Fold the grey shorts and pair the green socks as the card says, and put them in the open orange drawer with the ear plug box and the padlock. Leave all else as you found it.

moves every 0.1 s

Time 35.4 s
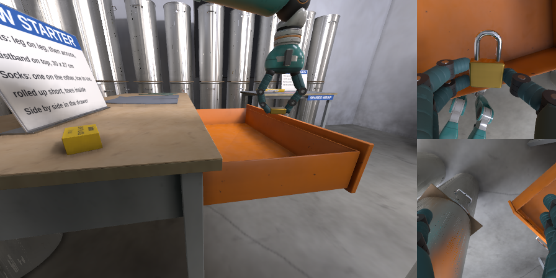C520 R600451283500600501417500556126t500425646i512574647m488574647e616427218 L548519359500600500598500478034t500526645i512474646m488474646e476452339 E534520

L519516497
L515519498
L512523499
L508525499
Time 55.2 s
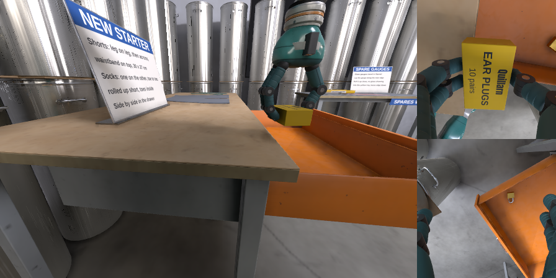C520 R600451283500600501417500556126t500425646i512574647m488574647e616427218 L543517333500600499600500500045t500531645i512469646m488469646e467447340 E534520

L530500501500505500500
L529501501500504499500
L527503501500504499500
L524505502501505500500
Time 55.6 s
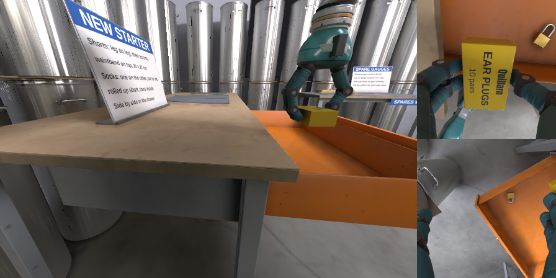C520 R600451283500600501417500556126t500425646i512574647m488574647e616427218 L555518333500600499600500493045t500531645i512469646m488469646e479449337 E534520

L522508501501505500500
L519511501500504500500
L516514501
L512517501500501499500
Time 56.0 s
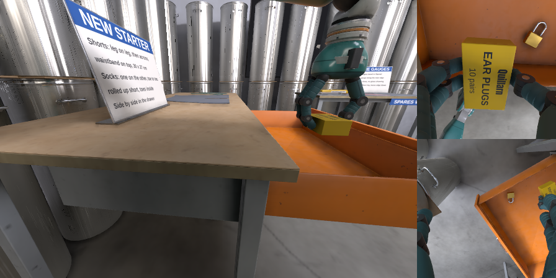C520 R600451283500600501417500556126t500425646i512574647m488574647e616427218 L563523334500600499599500488045t500531645i512469646m488469646e488454334 E534520

L510520501
L507523500
L504526500
L502527500
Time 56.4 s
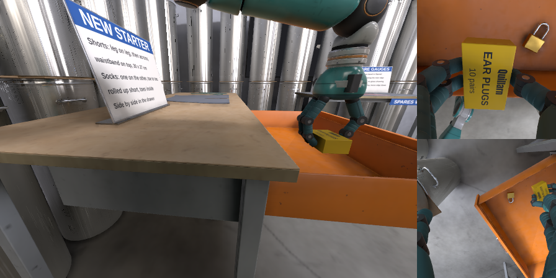C520 R600451283500600501417500556126t500425646i512574647m488574647e616427218 L566534334501600499599499488045t500531645i512469646m488469646e492460333 E534520

L501529500501500500500
L500530500
L500531500
L500530500e506513497
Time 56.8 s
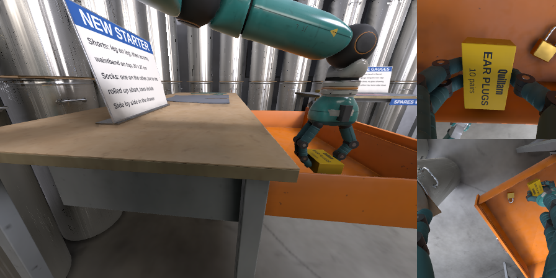C520 R600451283500600501417500556126t500425646i512574647m488574647e616427218 L566547334500600500599500488045t500531645i512469646m488469646e494467332 E534520

L500529500e505514497
L500530500e504517497
L500529500
L500522500
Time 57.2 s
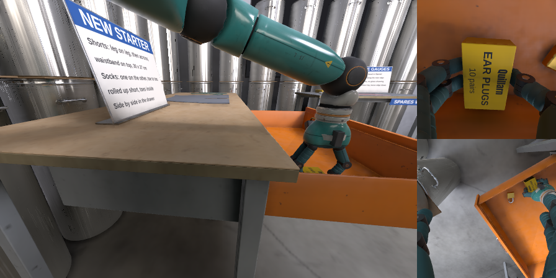C520 R600451283500600501417500556126t500425646i512574647m488574647e616427218 L566559334501600500599499488045t500531645i512469646m488469646e496474331 E534520

L500516500
L500508500
L500502500
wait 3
L500501500
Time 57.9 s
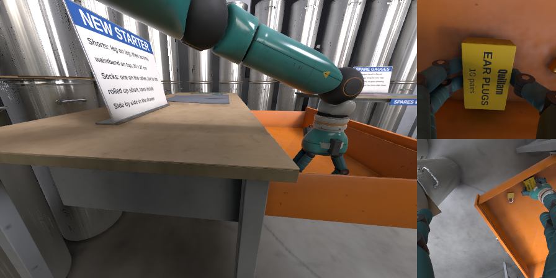C520 R600451283500600501417500556126t500425646i512574647m488574647e616427218 L566563334501600500599499488045t500531645i512469646m488469646e496477330 E534520

L500502501
L500503501
L500503500
L500503500500500501500
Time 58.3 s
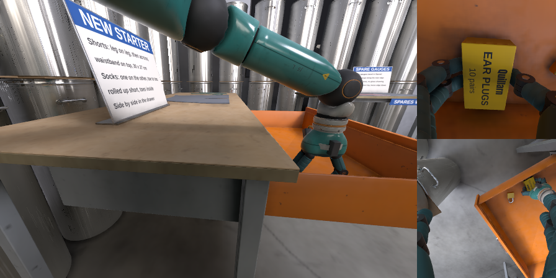C520 R600451283500600501417500556126t500425646i512574647m488574647e616427218 L566564334501600500599499488045t500531645i512469646m488469646e496477330 E534520

L499503500
L499504500
L500504501
L500503500
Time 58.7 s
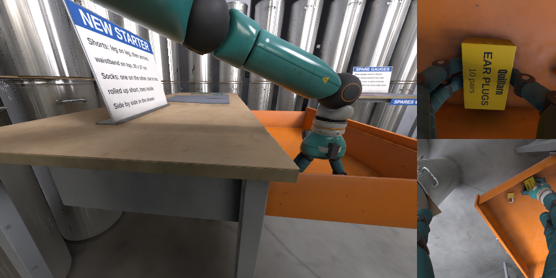C520 R600451283500600501417500556126t500425646i512574647m488574647e616427218 L566565334500600500599500488045t500531645i512469646m488469646e497478329 E534520

L500503500
L500503500
L500503500500499500500
L500503500
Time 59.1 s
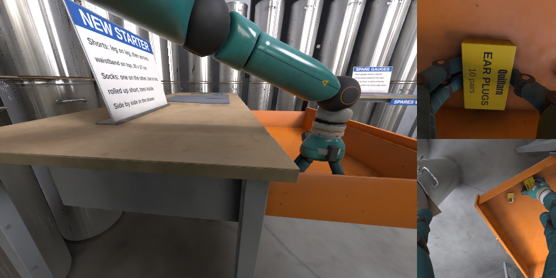C520 R600451283500600501417500556126t500425646i512574647m488574647e616427218 L566566334500600500599500488045t500531645i512470646m488469646e497479329 E534520

L500503501
L500500500
hold
hold
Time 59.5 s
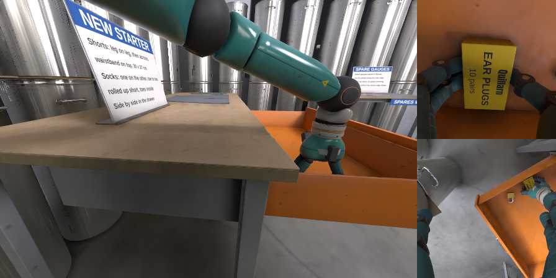C520 R600451283500600501417500556126t500425646i512574647m488574647e616427218 L566566334500600500599500489044t500531645i512470646m488469646e497479329 E534520

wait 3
Lt500494499i500505499m500505499
Lt500499500i500501500m500501500
Lt500501500i500499500m500499500
Lt500502500i500497500m500497500
Lt500503500i500496500m500496500
Lt500507500i500493500m500493500
Lt500510500i500491500m500491500
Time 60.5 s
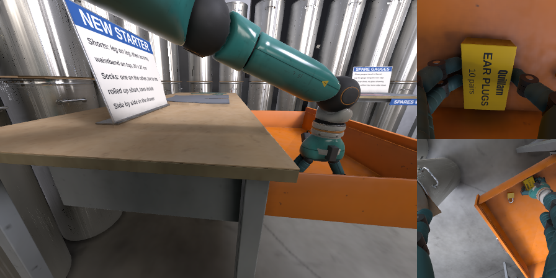C520 R600451283500600501417500556126t500425646i512574647m488574647e616427218 L566567334500600500599500489057t500538645i512464646m488463646e497479329 E534520

Li500492500
Lm500495500
hold
hold
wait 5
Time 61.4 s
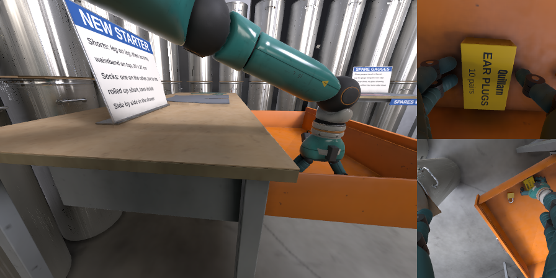C520 R600451283500600501417500556126t500425646i512574647m488574647e616427218 L566567334500600500599500489069t500544645i512457646m488457646e497479329 E534520

L500491500
L500480500
L501470500
L500464500
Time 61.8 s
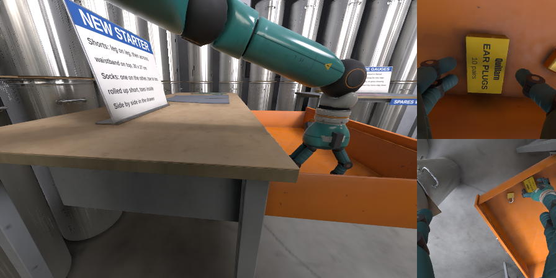C520 R600451283500600501417500556126t500425646i512574647m488574647e616427218 L566557334500600500599500489069t500544645i512457646m488457646e496475331 E534520

L500460500
L500461500
L500461500
L500461500
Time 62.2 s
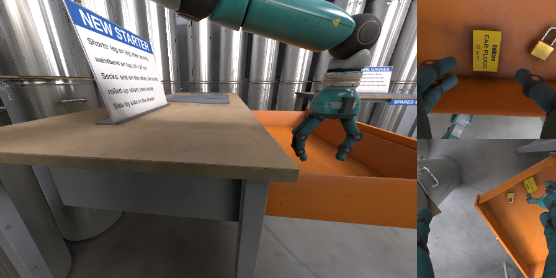C520 R600451283500600501417500556126t500425646i512574647m488574647e616427218 L566539334500600500599500489069t500544645i512457646m488457646e493465332 E534520

L500461500
L500461500500501500500
L500461500
L500462500
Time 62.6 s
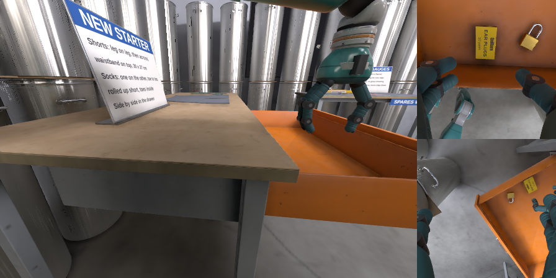C520 R600451283500600501417500556126t500425646i512574647m488574647e616427218 L566522334500600500599500488069t500544645i512457646m488457646e492456333 E534520

L500470500
L500480500
L500490500
hold
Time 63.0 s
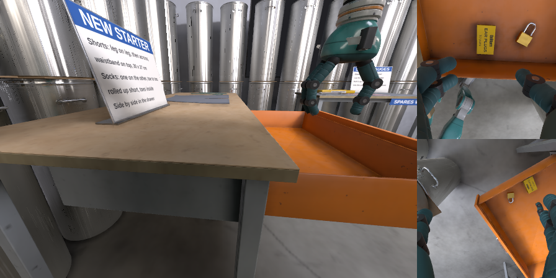C520 R600451283500600501417500556126t500425646i512574647m488574647e616427218 L566515334500600500599500488069t500544645i512457646m488457646e491451332 E534520

L500500500
hold
R499501500 L500499500
R497504499 L497491497500501500500
R493509497e501499494 L493481494500503500500
R489513496e501496491 L488472491499505500500e488481501
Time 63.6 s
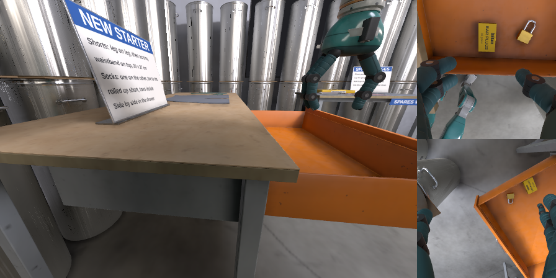C520 R598453283500600501417500556126t500425646i512574647m488574647e616427217 L564510333500600500599500486069t500544645i512457646m488457646e490449332 E534520

R486517495e501496490 L484467489499507500500
R486518495e500496491 L479468488500507500500
R486519495e501499493 L474472488500508500500
R486518496 L468475490500509500500
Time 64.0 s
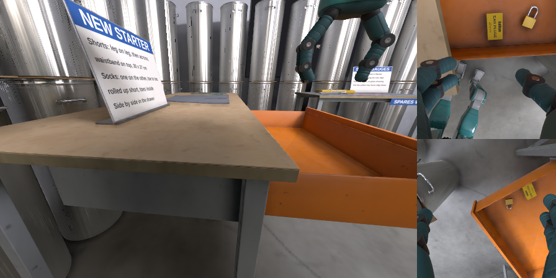C520 R592461281500600501417500556126t500425646i512574647m488574647e616426213 L555497328500600500597500475069t500544645i512457646m488457646e481440334 E534520

R485519495 L465479491500510501500
R485519495 L462482491499510501500
R486518495 L461484491499510500500
R486518496 L460484491500510500500
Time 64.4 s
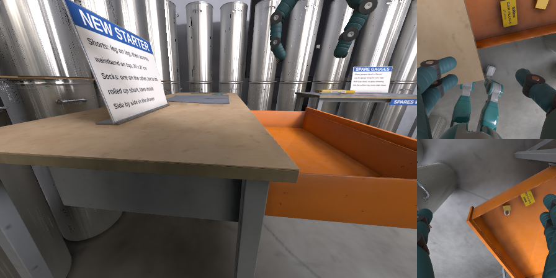C520 R586469279500600501417500556126t500425646i512574647m488574647e618428212 L539489324500600500592500461069t500544645i512457646m488457646e465436337 E534520

R486518496 L460484491500510501500
R486519495 L461484491500510501500
R487518495 L462485491499509501500e465493497
R489514496499500500500 L470488493499507500500
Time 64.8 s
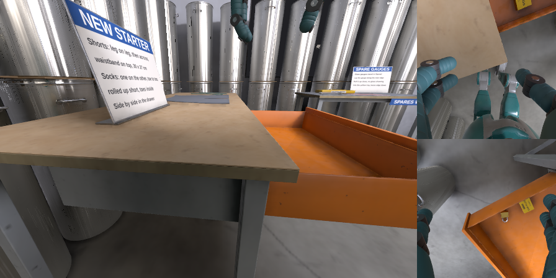C520 R580477277500600501417500556126t500425646i512574647m488574647e618430213 L521482320500600500585500448069t500544645i512457646m488457646e449433336 E534520

R492509498 L479492495500505500500
R497505499 L490496498
L498499499500501501500
hold
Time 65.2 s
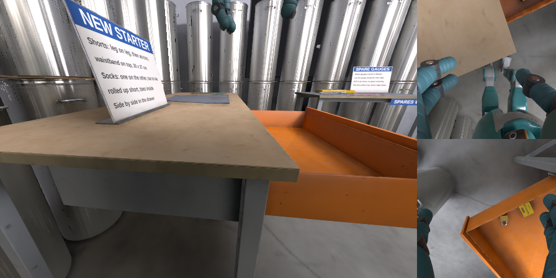C520 R578480276500600500417500556126t500425646i512574647m488574647e619430214 L516479319500600500583500444069t500544645i512457646m488457646e444432336 E534520

L500500500
R500499500 L500499500
R499495500e501498500 L500495500e501503503
R500488500501500500500e501496501 L500488500e503503505
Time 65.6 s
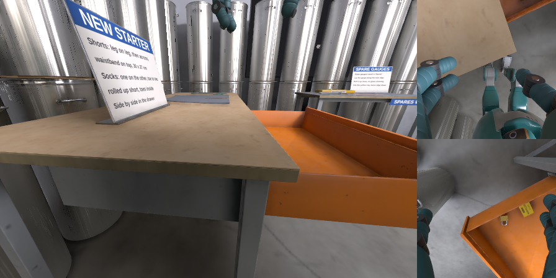C520 R577479276500600500417500556126t500425646i512574647m488574647e619430214 L516479318500600500583500444069t500544645i512457646m488457646e444433336 E534520

R500481500e501492502 L500482500e503498504
R499475500e500488502 L500476499501500500500e504493502
R499473500501500499500e498484501 L499473499e503490501
R500477499e498483499 L499477500500500499500e501488499
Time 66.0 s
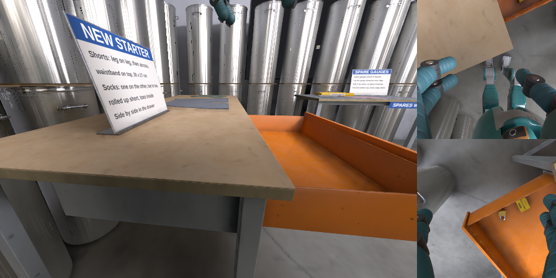C520 R577477275501600501417500556126t500425646i512574647m488574647e618433213 L515477317500600501583500444069t500544645i512457646m488457646e446439336 E534520

R500479499e498482498 L500479500e500485498
R500477500e496480498 L500478500e501482496
R500480500e496481497 L500481499501500500500e500484496
R500484499e496483497 L499484499e500486496
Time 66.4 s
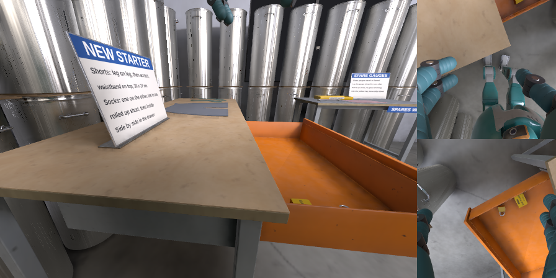C520 R576477274501600501417500556126t500425646i512574647m488574647e616435211 L514477316501600501582500443069t500544645i512457646m488457646e445442334 E534520

R499483499e496483496 L500483500e499484495
R499484500e496484497 L500485500e499486495
R500484500e495484496 L500484500e499486494
R500484500e494483495 L499483500e498485492
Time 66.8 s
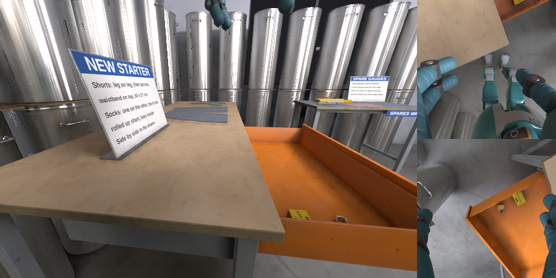C520 R575479272501600502417500556126t500425646i512574647m488574647e613437209 L513479315501600502583500443069t500544645i512457646m488457646e444445330 E534520

R500484500e492482495 L500484500e498485490
R501487501e490483494 L501488501499500500500e498486488
R502497502499500501500e491490496 L501497502498500501500e500493490
R502504503498500501500e496500500 L501504503e502503496
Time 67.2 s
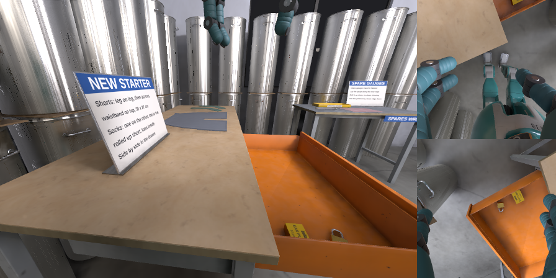C520 R575486272501600501417500556126t500425646i512574647m488574647e608443206 L513486315501600500582500443069t500544645i512457646m488457646e443451325 E534520

R501506502 L501506502499500501500
hold
hold
R499496498501500500500
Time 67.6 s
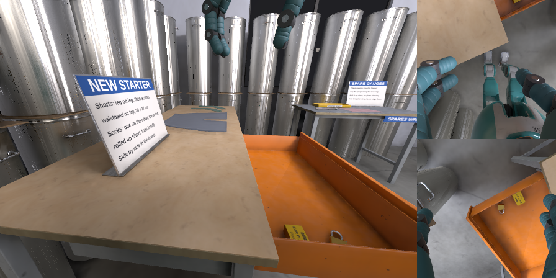C520 R575489273500600500417500556126t500425646i512574647m488574647e608444207 L513488315500600499582500443069t500544645i512457646m488457646e443454325 E534520

R500498499 E496501
E478503
E448508
L500499500 E417512
